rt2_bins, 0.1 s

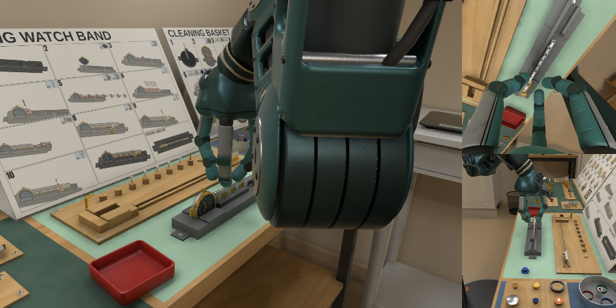R 228 -291 72, 0 0 -100, -94 35 0, 21, tips 0 -27 158, 13 7 152, -13 7 152. Base. Camera 88 206 295, 25 -90 -35, -96 -28 3

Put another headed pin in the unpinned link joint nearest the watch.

0 142 126 130 128 128 128 229 128 132 126 128 128 128 128 128 128 128 128 128
